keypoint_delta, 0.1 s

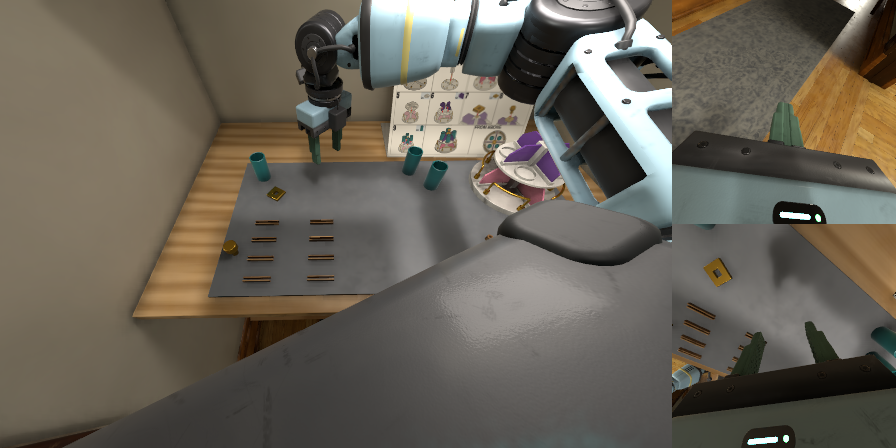R -22 343 440, 0 100 -1, 68 1 73, 57. L -124 900 -437, 35 57 -74, -91 0 -42, 0. Base. Head -25 56. Camera 1289, 0 83 56, 100 0 0

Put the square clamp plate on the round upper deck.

R436511492505500497494500507 L500500500495500499503500502
